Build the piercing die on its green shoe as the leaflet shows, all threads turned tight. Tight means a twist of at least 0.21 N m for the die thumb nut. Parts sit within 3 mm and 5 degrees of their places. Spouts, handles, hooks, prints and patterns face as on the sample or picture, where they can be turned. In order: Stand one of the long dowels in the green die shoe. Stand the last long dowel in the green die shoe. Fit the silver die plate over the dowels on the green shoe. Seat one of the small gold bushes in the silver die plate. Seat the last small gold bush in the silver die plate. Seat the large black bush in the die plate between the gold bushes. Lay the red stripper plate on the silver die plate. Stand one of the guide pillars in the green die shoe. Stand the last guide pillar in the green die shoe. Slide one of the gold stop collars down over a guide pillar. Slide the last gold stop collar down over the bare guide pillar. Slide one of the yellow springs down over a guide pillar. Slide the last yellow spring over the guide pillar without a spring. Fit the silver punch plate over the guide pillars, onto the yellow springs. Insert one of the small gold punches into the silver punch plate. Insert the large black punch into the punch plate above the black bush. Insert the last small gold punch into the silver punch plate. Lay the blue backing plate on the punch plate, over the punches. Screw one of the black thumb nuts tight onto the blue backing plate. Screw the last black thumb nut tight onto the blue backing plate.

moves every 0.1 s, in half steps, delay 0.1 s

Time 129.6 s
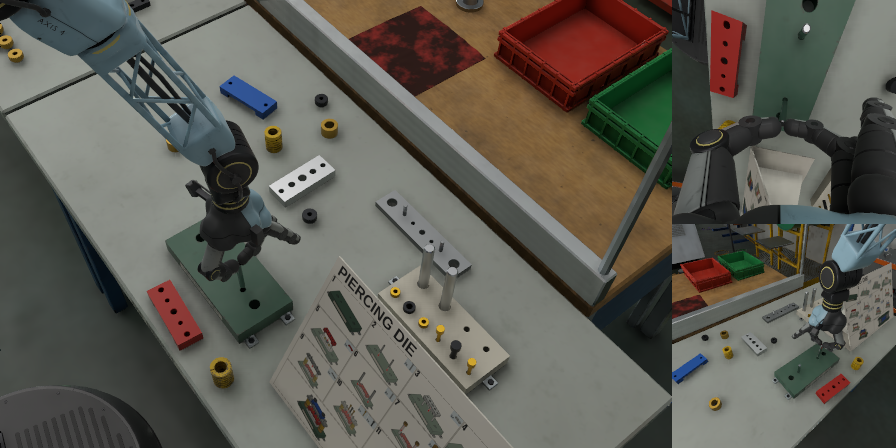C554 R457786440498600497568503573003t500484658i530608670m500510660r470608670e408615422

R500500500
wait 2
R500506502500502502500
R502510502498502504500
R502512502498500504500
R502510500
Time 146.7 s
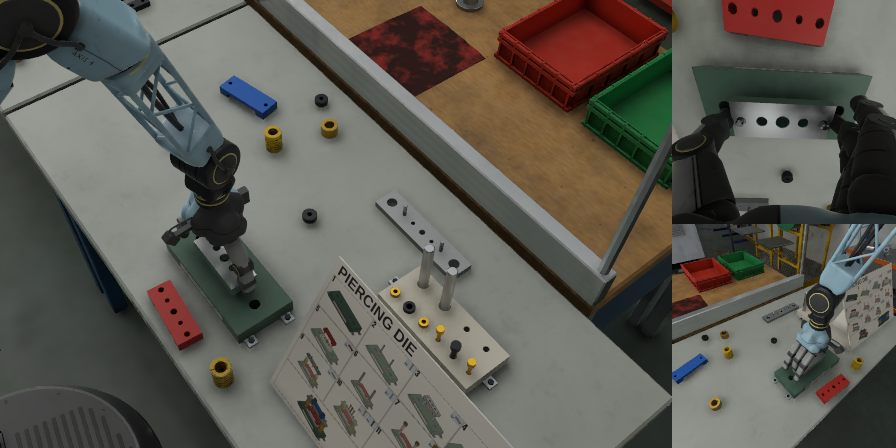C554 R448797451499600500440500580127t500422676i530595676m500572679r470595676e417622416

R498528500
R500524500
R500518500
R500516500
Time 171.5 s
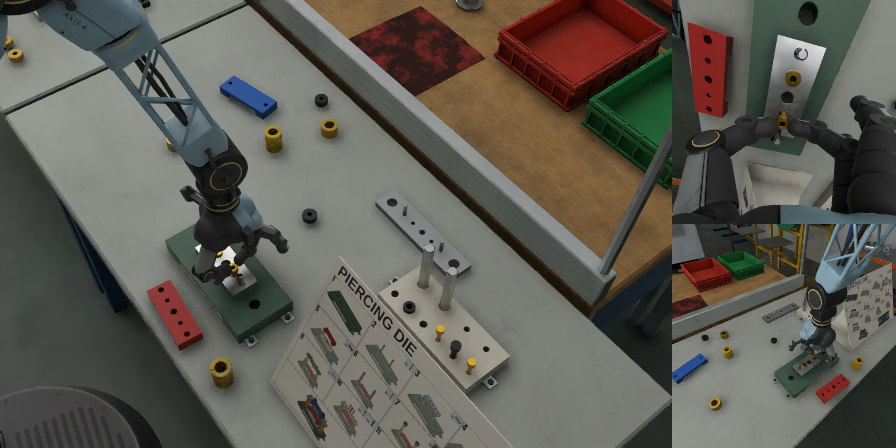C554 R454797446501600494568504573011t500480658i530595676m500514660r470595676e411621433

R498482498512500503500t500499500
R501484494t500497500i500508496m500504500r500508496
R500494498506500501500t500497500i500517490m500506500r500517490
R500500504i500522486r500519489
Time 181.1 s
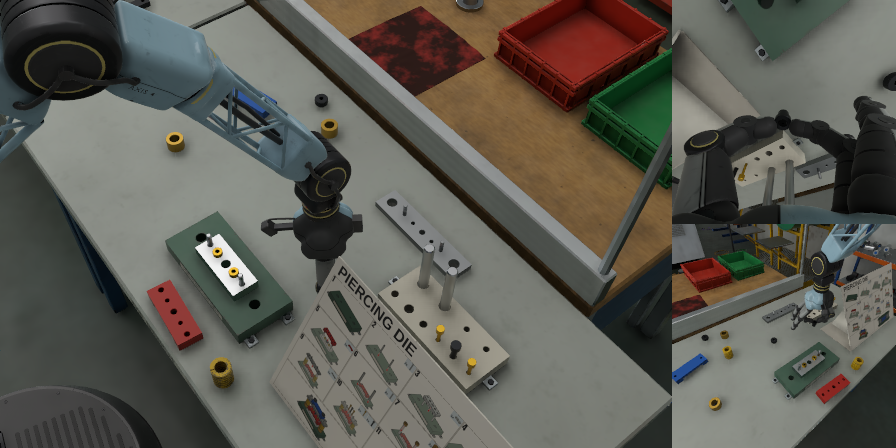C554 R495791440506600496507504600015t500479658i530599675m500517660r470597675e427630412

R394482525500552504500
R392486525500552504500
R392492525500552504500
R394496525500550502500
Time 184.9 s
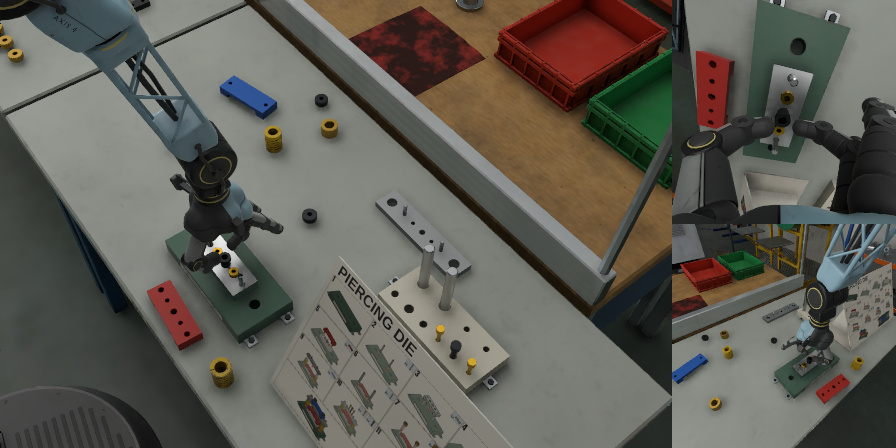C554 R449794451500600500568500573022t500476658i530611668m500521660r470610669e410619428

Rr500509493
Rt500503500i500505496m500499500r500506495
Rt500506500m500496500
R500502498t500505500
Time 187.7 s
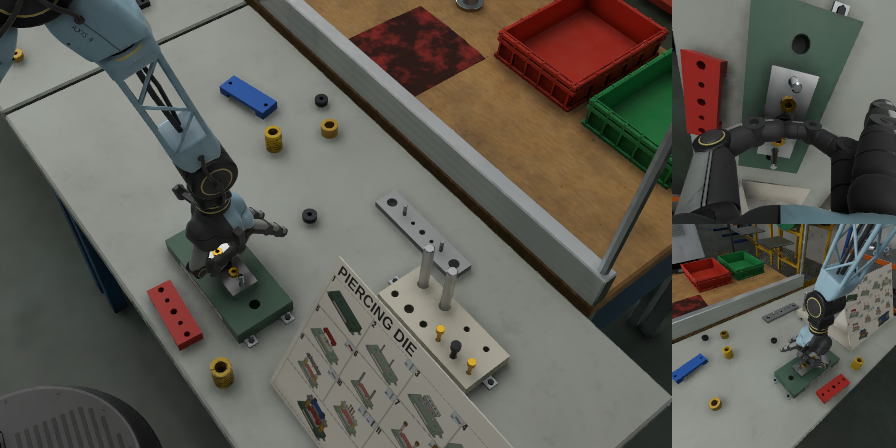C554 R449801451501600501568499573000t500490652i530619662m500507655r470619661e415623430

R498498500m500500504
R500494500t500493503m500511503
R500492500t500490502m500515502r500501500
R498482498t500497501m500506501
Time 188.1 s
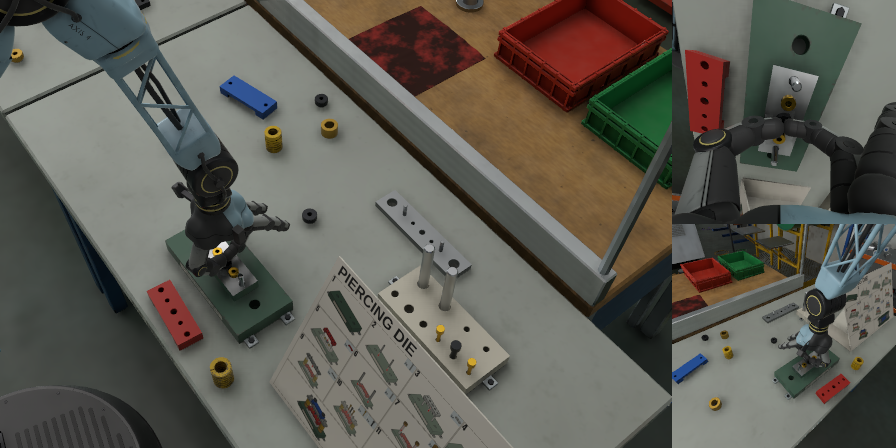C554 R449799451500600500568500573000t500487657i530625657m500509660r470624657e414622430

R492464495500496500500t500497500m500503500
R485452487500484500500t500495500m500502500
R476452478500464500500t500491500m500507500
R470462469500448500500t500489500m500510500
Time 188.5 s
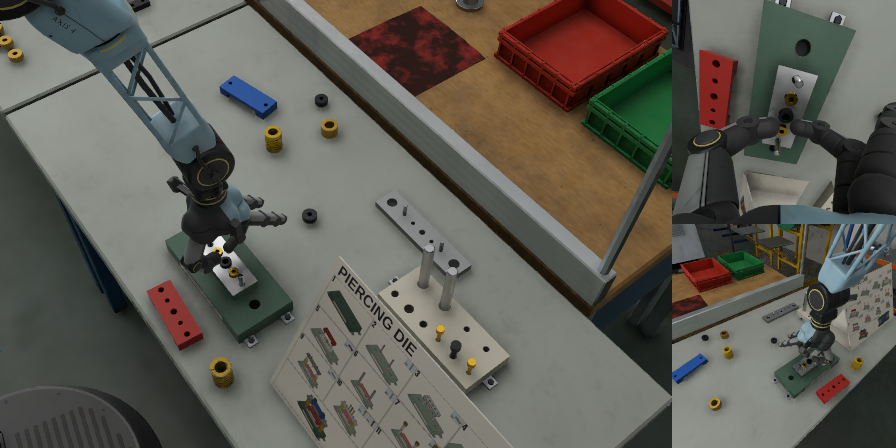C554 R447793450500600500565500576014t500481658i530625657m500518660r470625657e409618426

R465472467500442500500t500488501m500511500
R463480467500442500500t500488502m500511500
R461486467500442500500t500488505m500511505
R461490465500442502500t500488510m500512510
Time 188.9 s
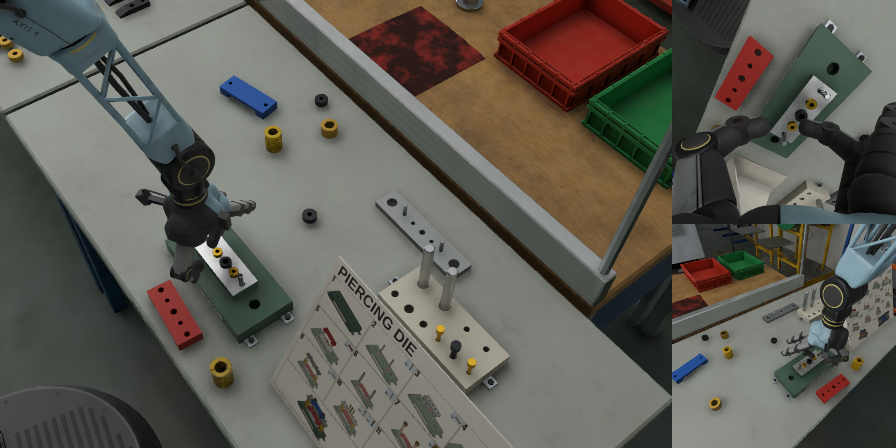C554 R441787444501600501532499595039t500469658i530625657m500530661r470625657e403612417

R461494463500442502500t500487514m500511514
R461500463500442500500t500488513m500511512
R461510465500442500500t500488508m500510507
R464524469500442502500t500489503m500510503
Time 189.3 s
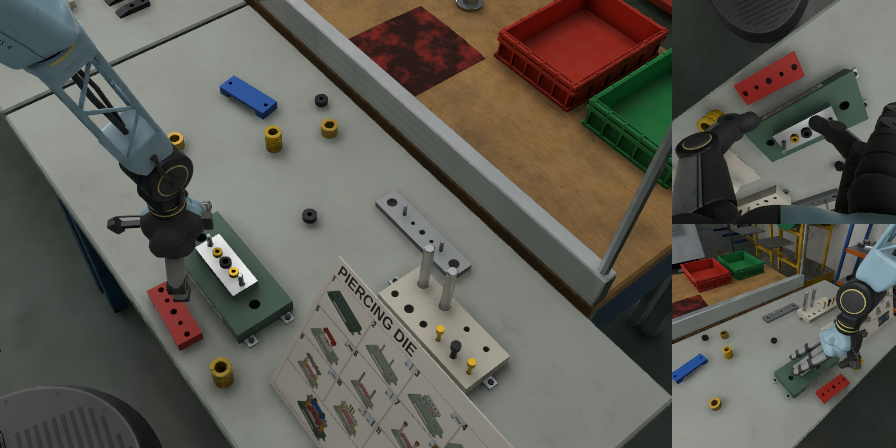C554 R433785437500600501492499600070t500453672i530625657m500546675r470625657e400609409

R472536476500442502500t500489501m500510501
R480546480500450500500t500489500m500511501
R483554487500466500500t500489499m500511500
R489554491500482500500t500489500m500512500
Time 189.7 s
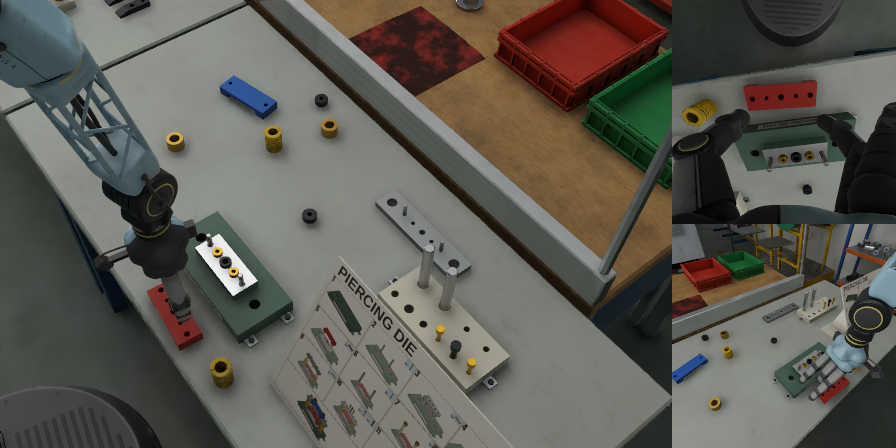C554 R427792431499600501454499589096t500439676i530625657m500558678r470625657e405612407

R494544496t500489500m500512500
R498526498t500488500m500512500
R498512500t500487500m500511500
R500506500t500488500m500511500
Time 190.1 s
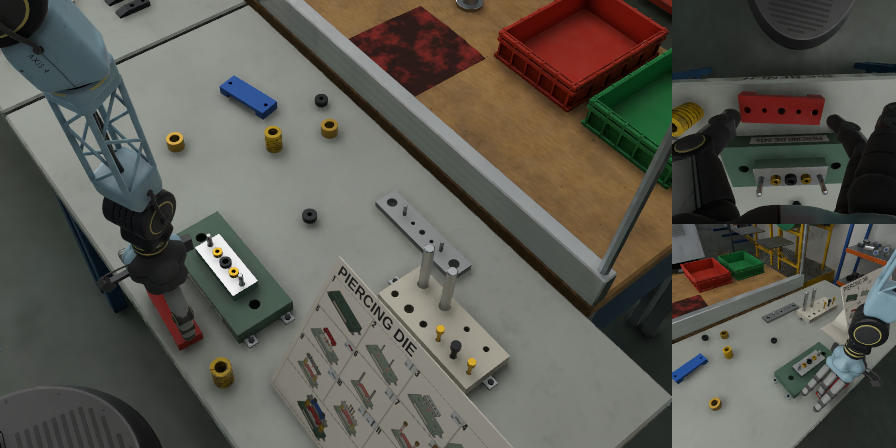C554 R425801430499600501447499585124t500426676i530625657m500573679r470625657e412618415

Rt500491500
Rt500494500m500504500
Rt500498500
hold
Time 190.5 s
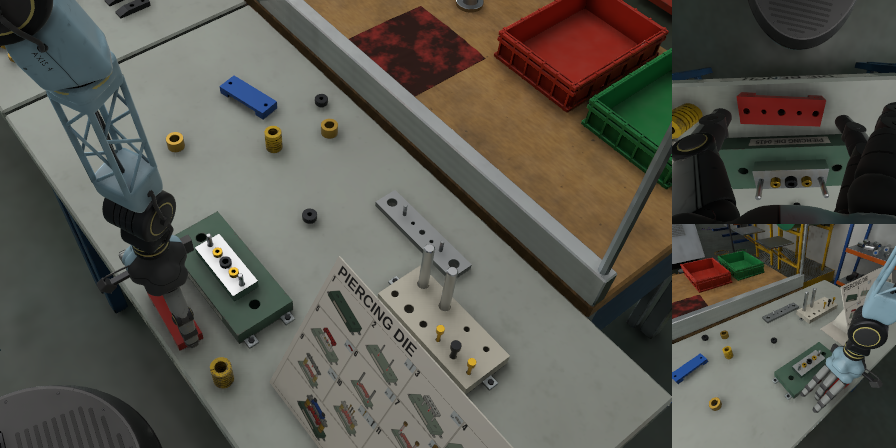C554 R425801430499600501447499585147t500414676i530625657m500584678r470625657e412618417

hold
hold
R502508498500498500500
R502518498
R502526498
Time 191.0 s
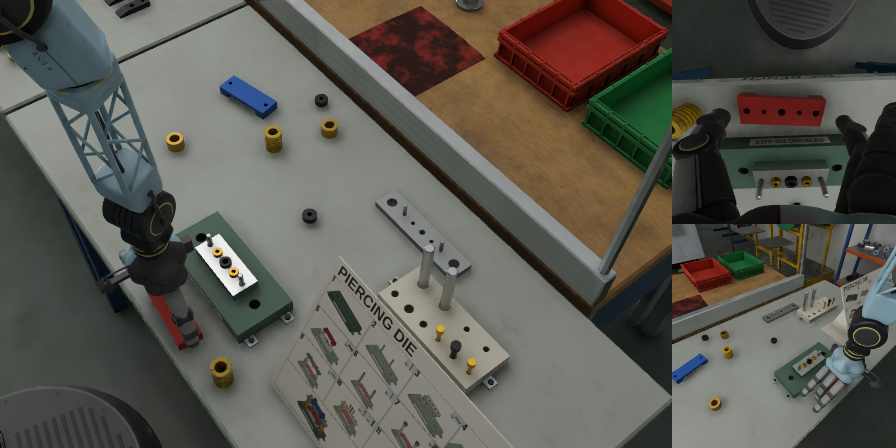C554 R425802430499600501447499585148t500413676i530625657m500584678r470625657e413618417

R502526500498500500500
R500524498
R500520500t500502500m500499500
R498514500t500505500m500496500
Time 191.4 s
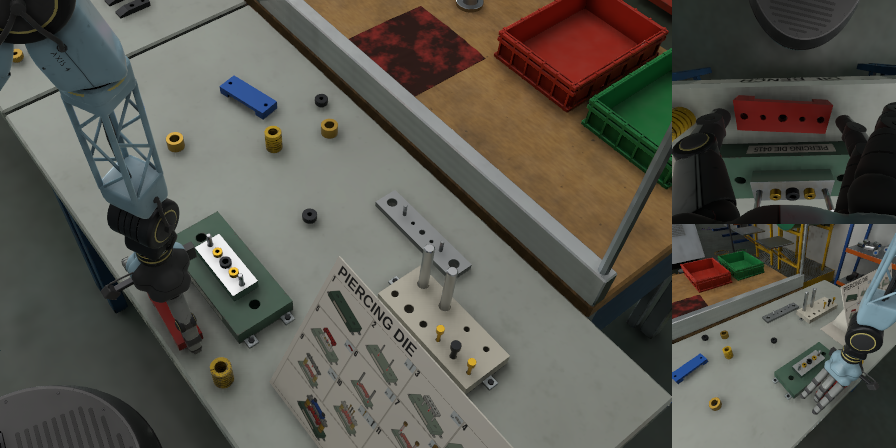C554 R426807430499600500446499584148t500413676i530625657m500584678r470625657e416623423

R500508500
Rt500503500m500496500
R500502500t500502499m500496499
Rt500502499
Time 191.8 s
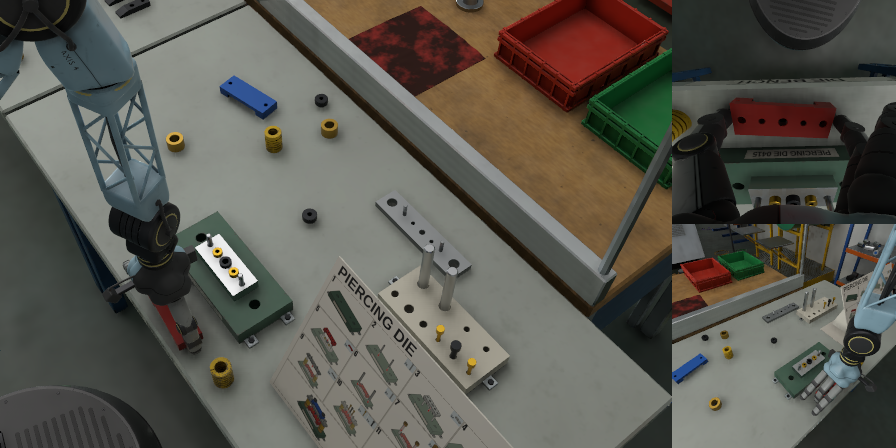C554 R426809430499600500446500584139t500418676i530625657m500580679r470625657e418625426

Rt500503500m500496500
Rt500502500m500495500
Rt500498500m500494500
Rt500500501m500499500
Rt500515503i500498502m500479503r500498502
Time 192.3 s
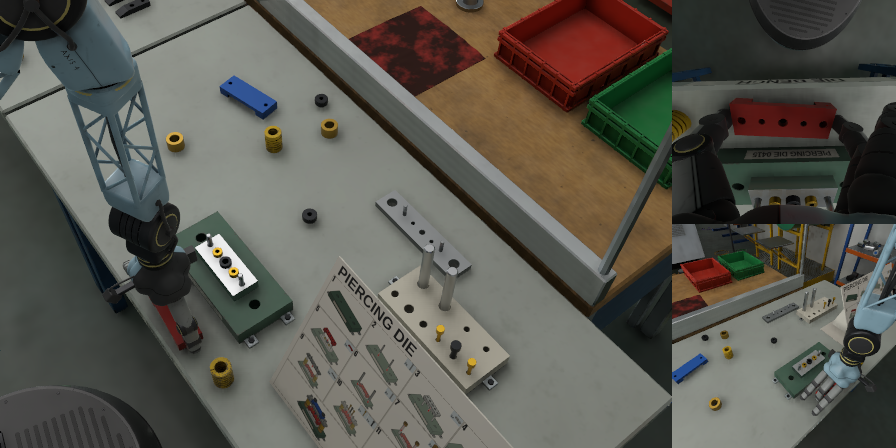C554 R426809430499600500446500584132t500420676i530625657m500574678r470625657e418625427

Rt500530503i500495505m500456500r500494505
Rt500541501i500491508m500439494r500491508
Ri500491507r500492507
R500490500t500540501i500492506m500438493r500492506
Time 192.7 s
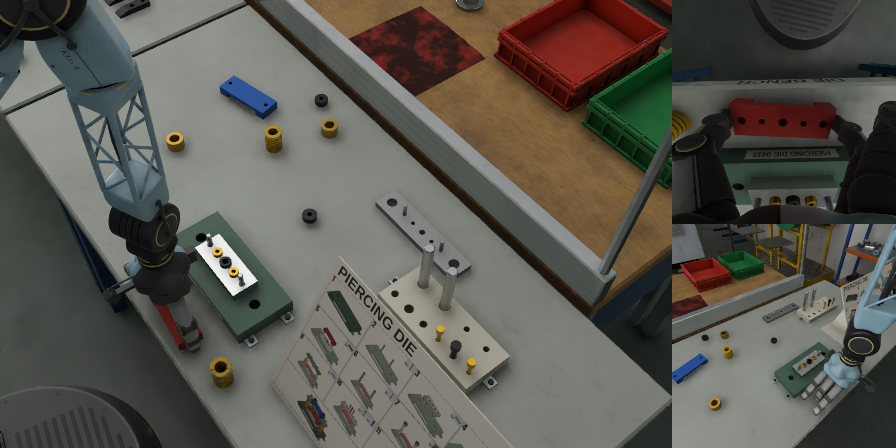C554 R426809430499600500446500584127t500422677i530620661m500573678r470620661e418625427

R500474500i500492506r500492506
R504450502t500539500i500492505r500494504
R509424509500498500500i500492505e447440419
R524406522500496500500e437440412
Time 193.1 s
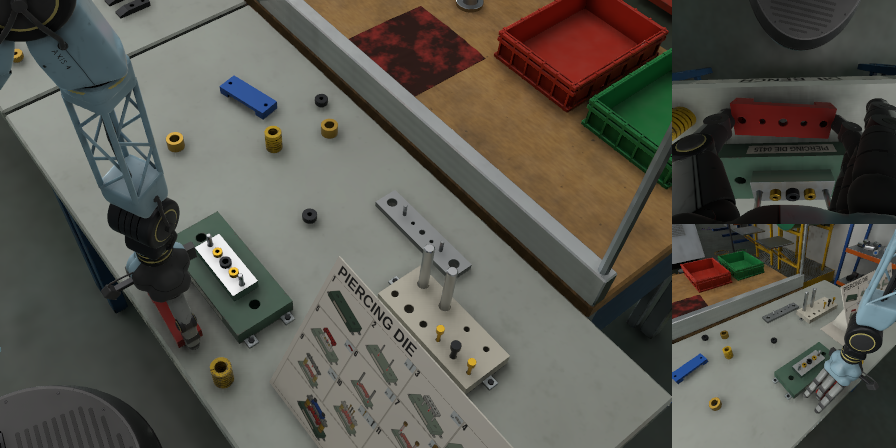C554 R426805430499600500446500584127t500423677i530610669m500573678r470608670e415621421

R541406540502494500500i500494503e444450421
R558422555502494500500e468474445
R571448566500494500500i500495503m500439493r500504498e498498474
R573468568500494500500i500495502e517516493
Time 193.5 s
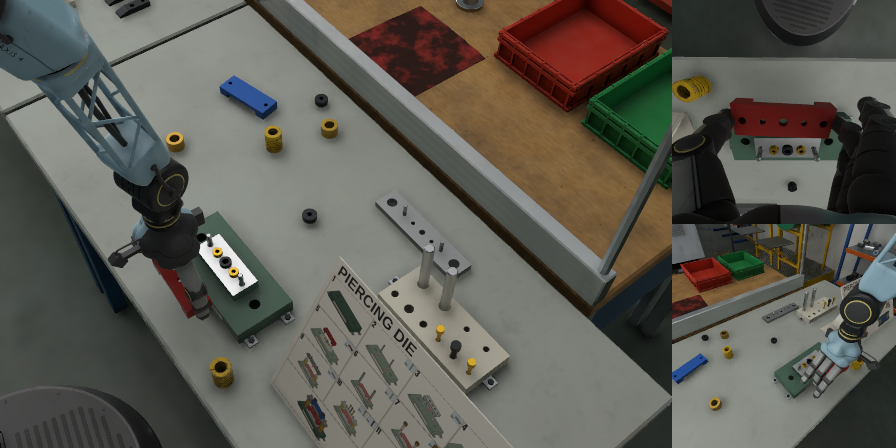C554 R433788436499600500443500582127t500423676i530602673m500573678r470604673e404611408

R565482562502494500500e526522506
R550492546502496500500e525520510
R534500531i500497501m500439493r500499501e521518512
R520504520e515514509
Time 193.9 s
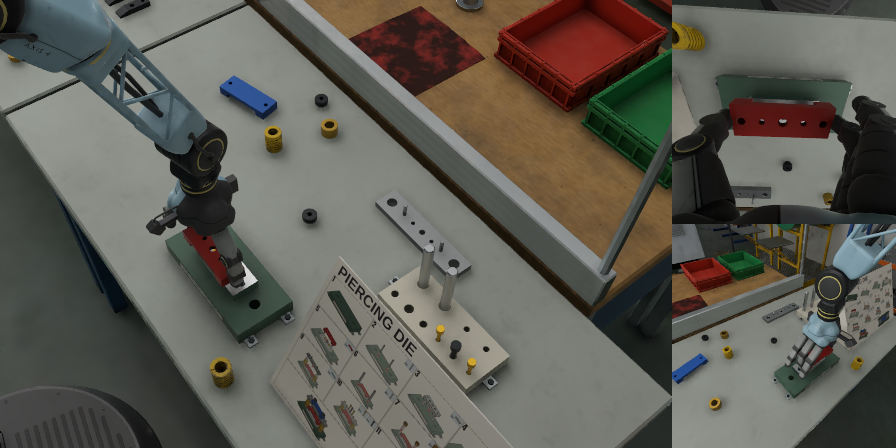C554 R446784448499600500440499580127t500422676i530597675m500572678r470607671e409614408

R509504509e508508505
Rr500501499
hold
hold
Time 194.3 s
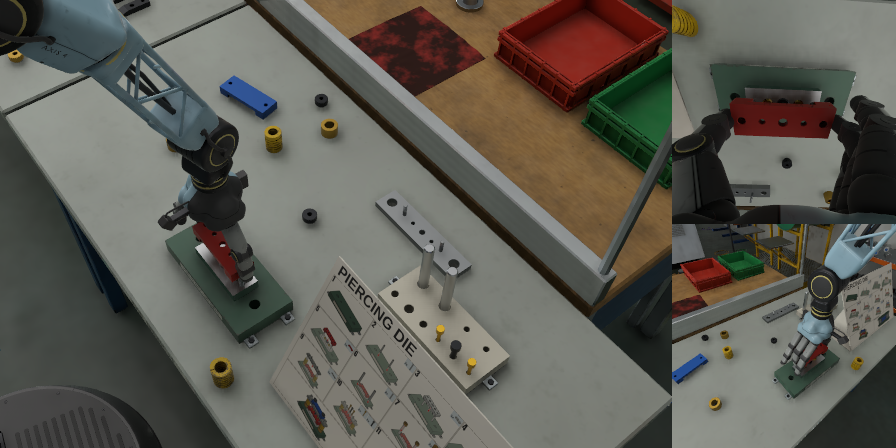C554 R449786451499600500440499580126t500423676i530595676m500572678r470606671e411616409

Rr500497502
hold
hold
R498502500
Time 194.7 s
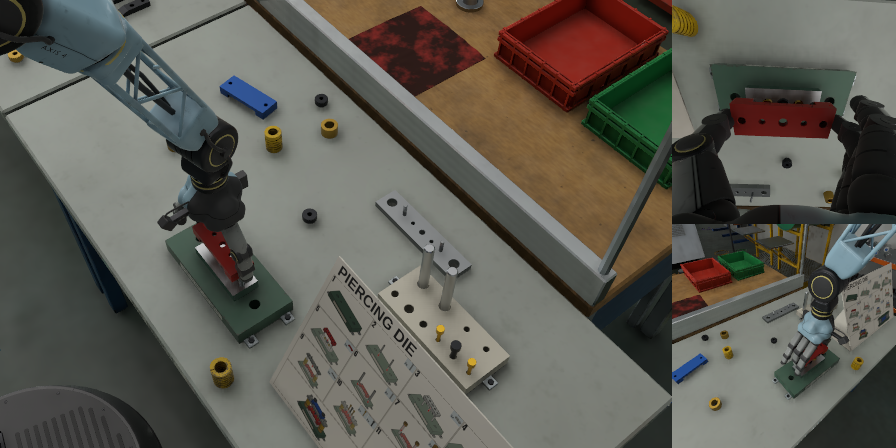C554 R449786451499600500440499580126t500423676i530595676m500572678r470605672e411616409

R498508500r500501499
R498510500
R500506500
R500504500r500498501
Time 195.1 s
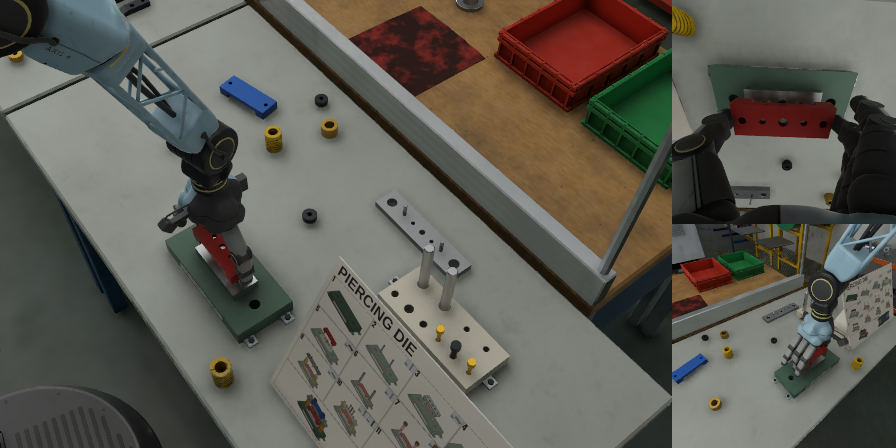C554 R449788451499600500440499580127t500423676i530595676m500573678r470604672e412617410

R500506500
R500506500r500496502
R498506500
R498506500
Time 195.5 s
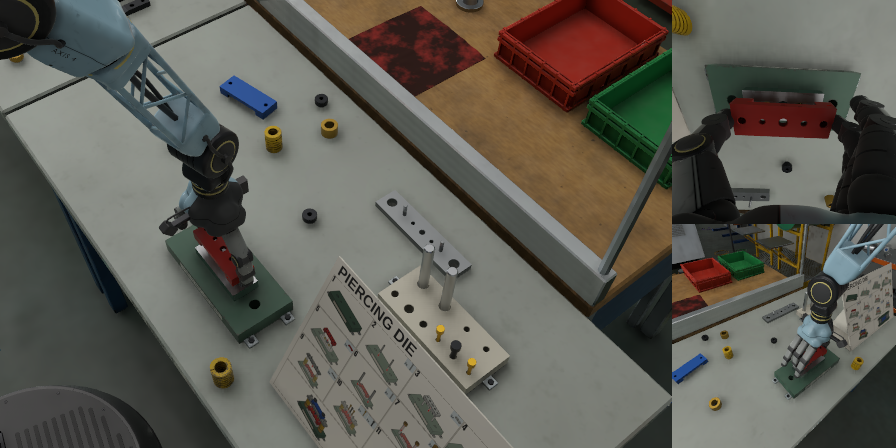C554 R449789451499600500440499580127t500423676i530595676m500573678r470602673e413618411

R498508500r500497501
hold
Rr500497501
R500500500r500496502
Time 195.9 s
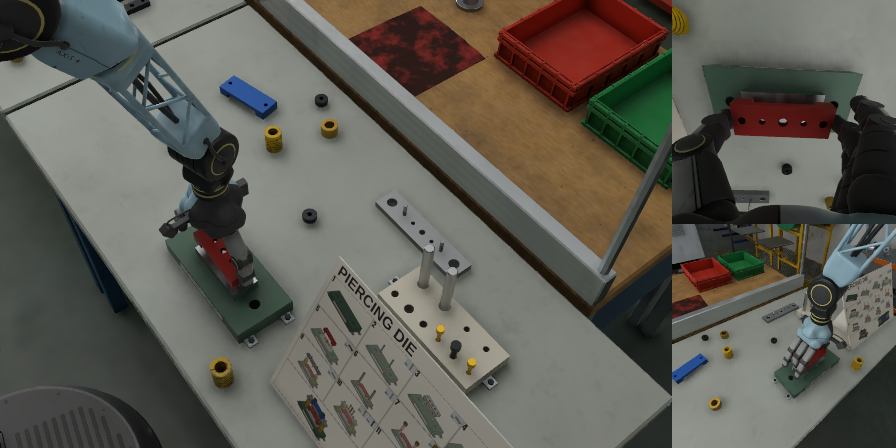C554 R448791451499600500440499580127t500423676i530595676m500573678r470599675e414619411

hold
hold
R500508500
R500516500
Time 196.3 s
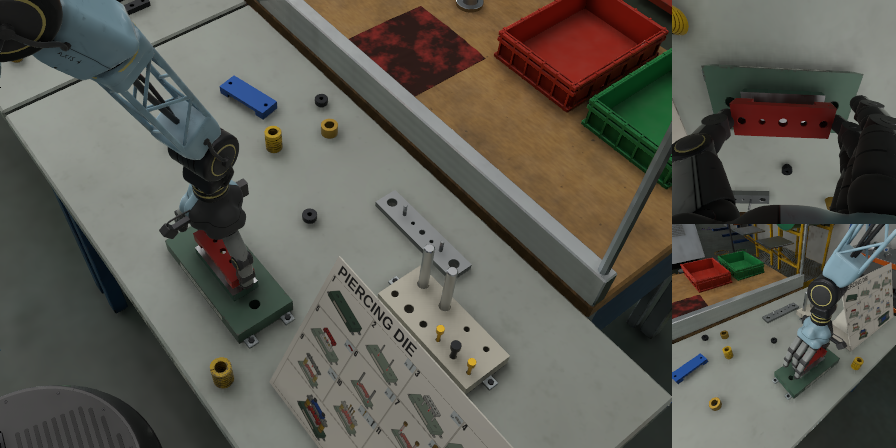C554 R448791451499600500440499580127t500423676i530595676m500573678r470595676e415619411

R500522500
R498524500500498500500
R498526500
R500524500
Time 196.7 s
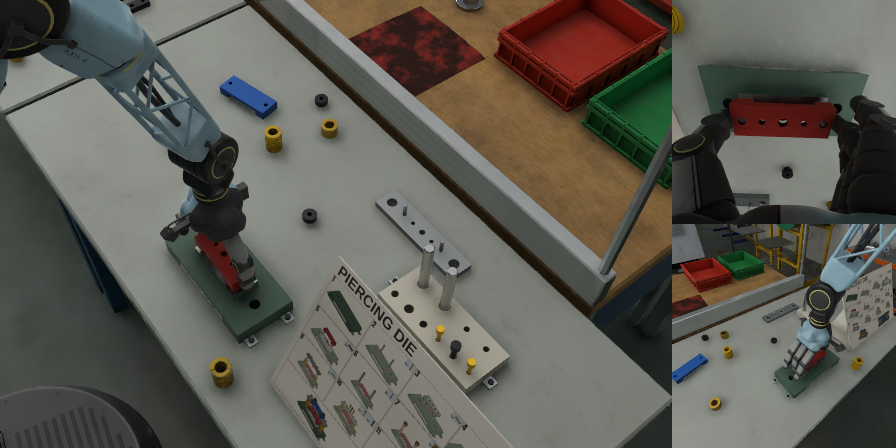C554 R449794451500600499440500580127t500423676i530595676m500573678r470595677e416620415

R500520500
R500518498
R500520500
R498518500
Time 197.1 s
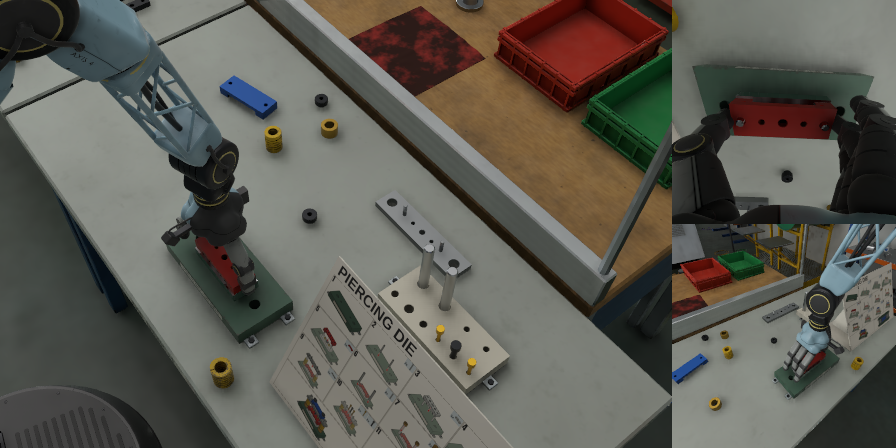C554 R449796451500600500440500580127t500423676i530595676m500572678r470595677e418622415

R498512500
Rt500530502m500453498
R498506500t500510502m500484502
R498502500t500499500m500500501
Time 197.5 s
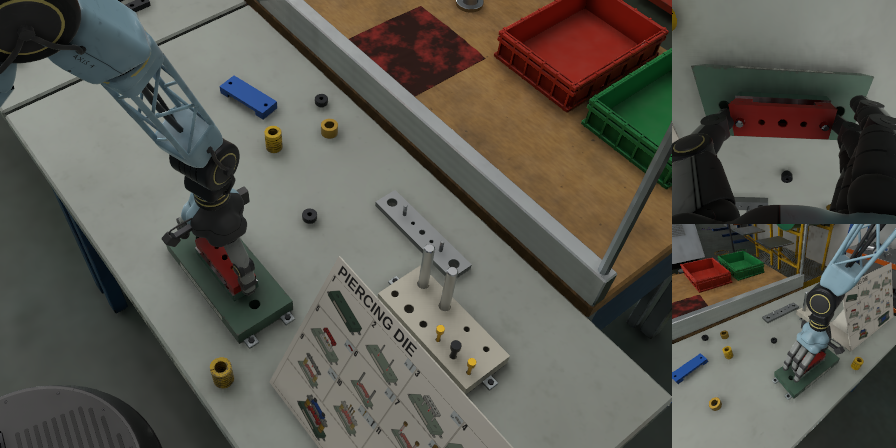C554 R449797451500600500440499580127t500422676i530595676m500572678r470595677e418622415

R498500500m500501500
R498498500
R500494500t500500501m500500501
R500490500t500498501m500502501
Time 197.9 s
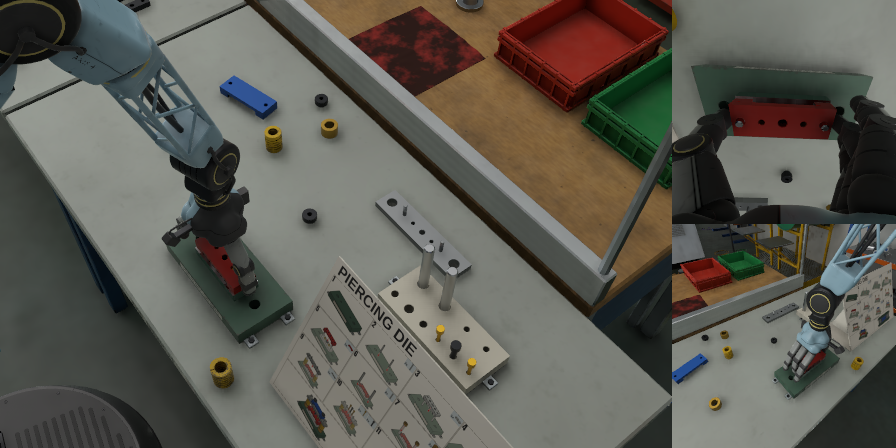C554 R448796451499600500440499580132t500420675i530595676m500575678r470595677e418622414

Rt500494501i500510495m500508500r500510495
Rt500491500i500517491m500509499r500517491
Rt500495500i500517490r500522486
Rt500499500i500516489m500503500r500518487
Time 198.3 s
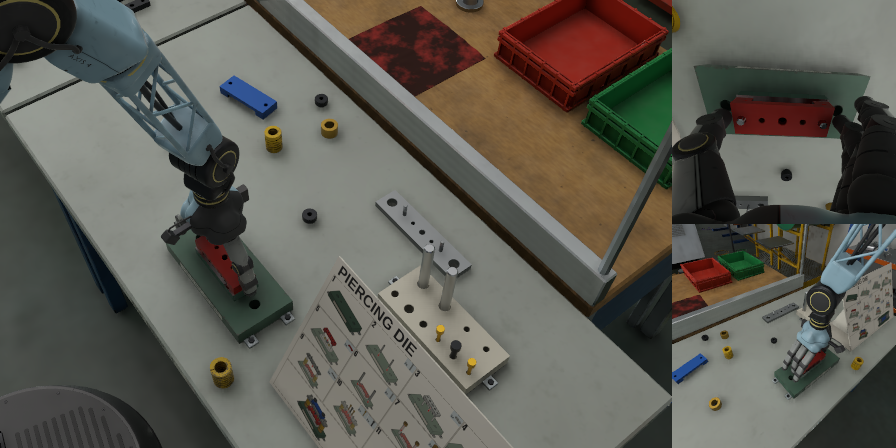C554 R448795451499600500440499580145t500414676i530603672m500581678r470603673e417621414

Rt500502500i500513490r500512491
R504488498i500510493r500508494
R514468497i500506495r500504496
R541452495500502500500t500501500i500504497m500497500r500502498
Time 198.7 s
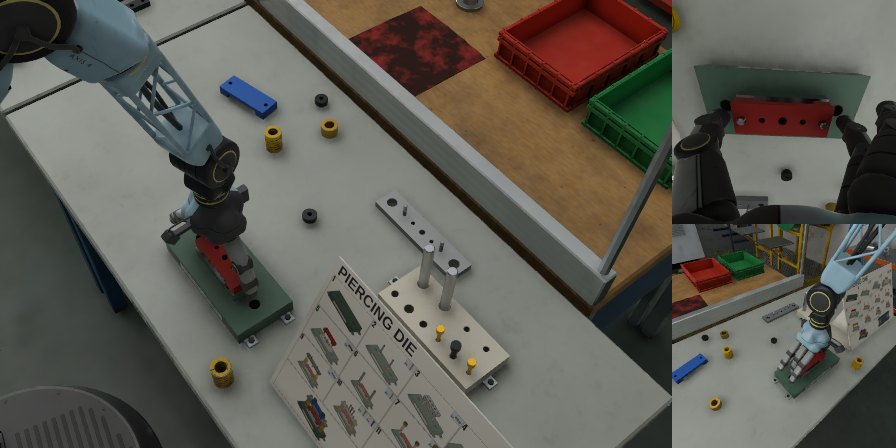C554 R449795451499600500440499580148t500413676i530621660m500585678r470623659e417621413

R573452496500504500500t500505500i500501499m500493500
R599458494500506500500t500508500m500490500
R611466493498506500500t500510500m500490500
R611472491498508498500t500509500m500490500
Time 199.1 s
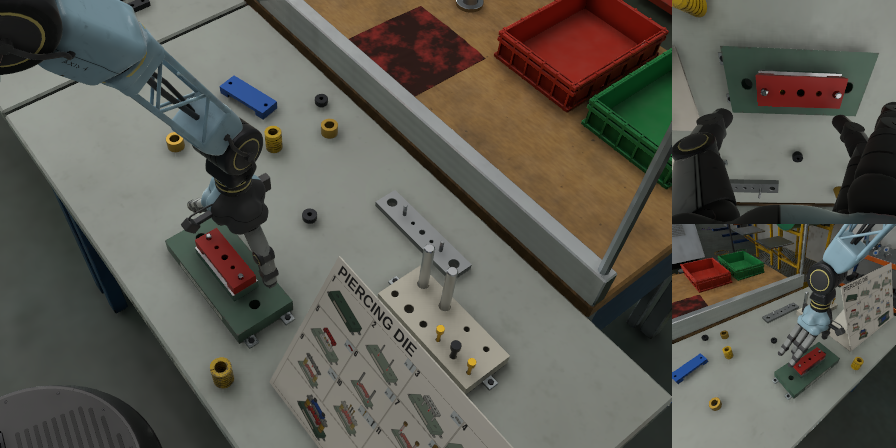C554 R461786450499600500441499581137t500418676i530624658m500578678r470621660e416620406

R613476491498508498500t500507500m500489500
R613478491498508498500t500506500m500489500
R613480491498508498500t500506500m500489500
R615482492498508498500t500507500m500489500
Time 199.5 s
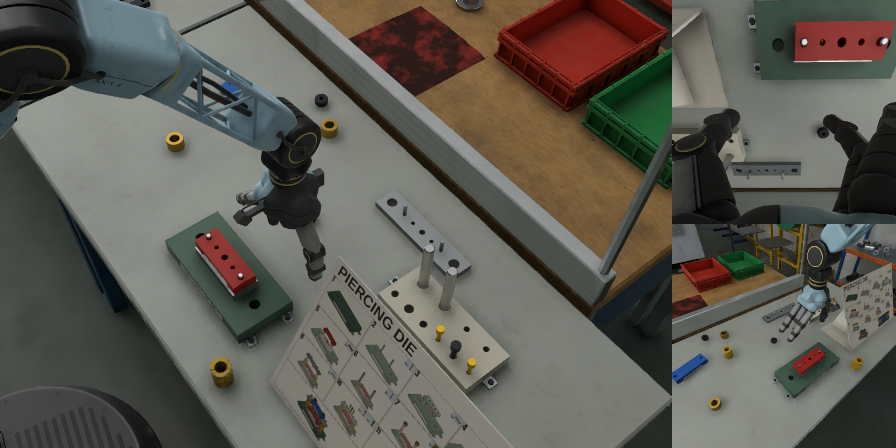C554 R484780449499600499446501584114t500427677i530625657m500564678r470622660e423625402

R615484492498508498500t500508499m500489500
R613484491498508498500t500509499m500489499
R613484493498508496500t500509499m500488494
R613484493498508496500t500509500m500488490
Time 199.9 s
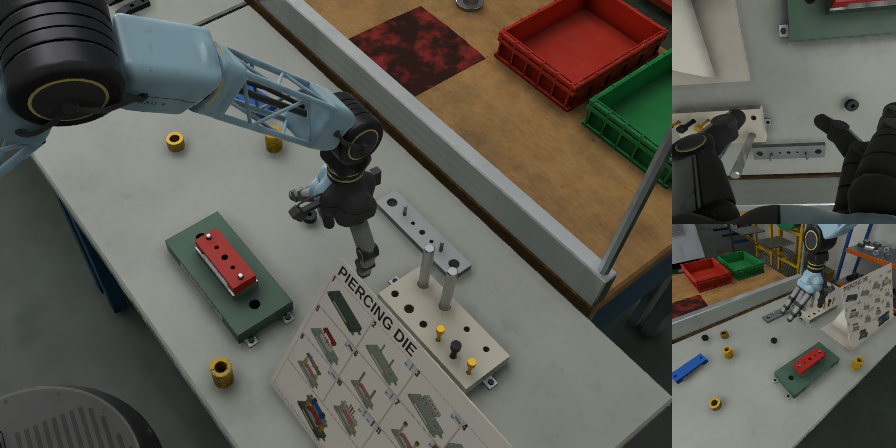C554 R506777447500600498450502587092t500436676i530625657m500551678r470622660e431634402

R615486494498508498500t500509500m500489486
R607490493498508498500t500510500m500490487
R593494494t500509498m500491492
R571498496t500510493m500490496
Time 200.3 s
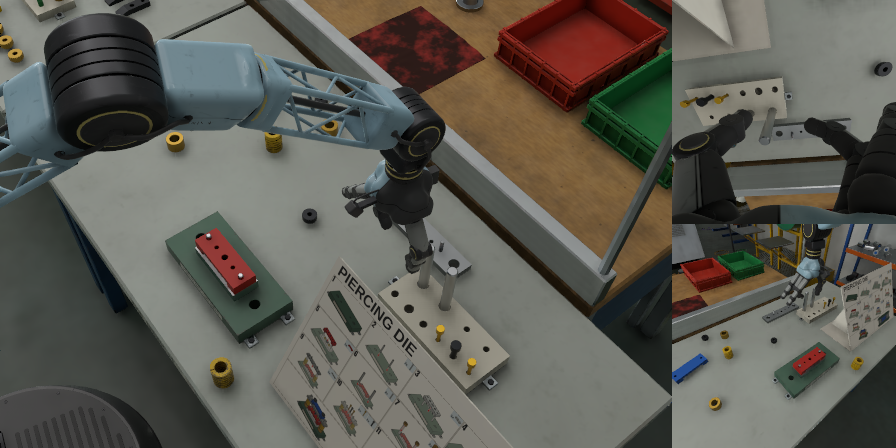C554 R529774445500600497455503589066t500446676i530625657m500535663r470622660e440645403

R550500496t500511488m500494499
R530504499500502498500t500511485m500495500
R514504499t500510488
R504504498t500509493
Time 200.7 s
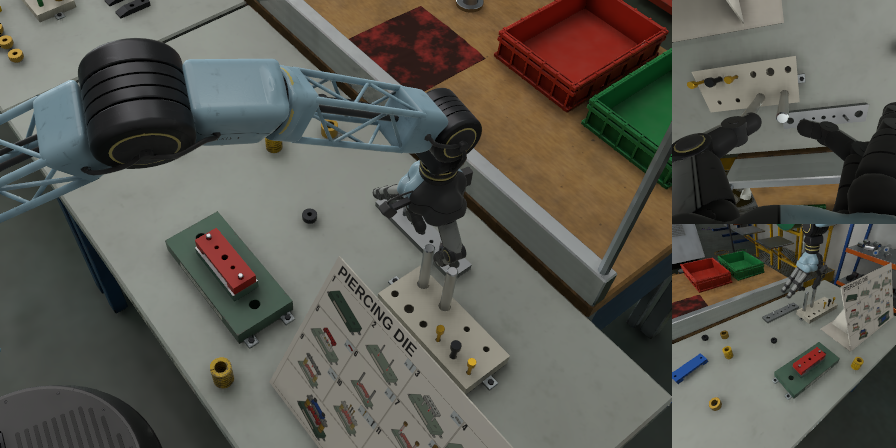C554 R540774445501600497456503590043t500460665i530625657m500526660r470622660e445654404

Rt500508498
Rt500507500
Rt500496503i500499501m500496498
Rt500503500i500500499m500500499r500504496
